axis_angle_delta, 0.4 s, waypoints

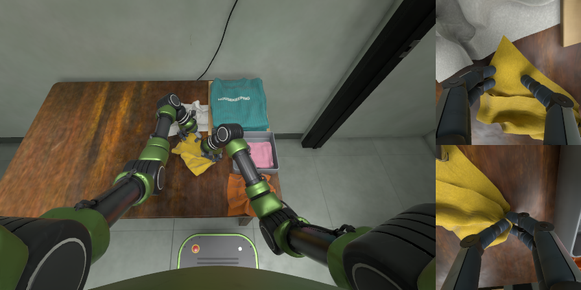R 499 24 45, 6 -2 -100, -3 -100 2, 0, tips 0 -7 146, 12 5 147, -12 5 147. L 620 135 17, 1 1 -100, -37 -93 -1, 39, tips 0 28 145, 12 -28 146, -12 -28 146. Base. Head 0 60. Camera 100 0 859, 50 0 -87, 0 -100 0

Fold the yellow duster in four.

right position: -1.7 -1.0 0.1; rotation: -0.02 0.07 1.00 2.0; thumb: 0.0 0.6 -0.2; index: 0.0 -0.4 -0.2; middle: 0.0 -0.6 -0.3
left position: 0.0 0.0 -0.2; rotation: 0.91 -0.13 0.40 0.3; gripper: 4.1; thumb: 0.0 0.2 0.1; index: 0.0 0.0 0.0; middle: 0.0 0.0 0.0
base: 0.0 0.0 0.0
head: 0.2 0.0
